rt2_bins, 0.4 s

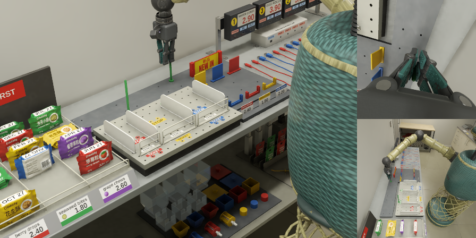R 875 -90 74, 0 0 -100, 100 -4 -1, 7. Camera -571 1155 975, 64 -57 -52, -68 -73 -4

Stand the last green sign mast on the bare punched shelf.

0 126 130 146 128 128 128 255
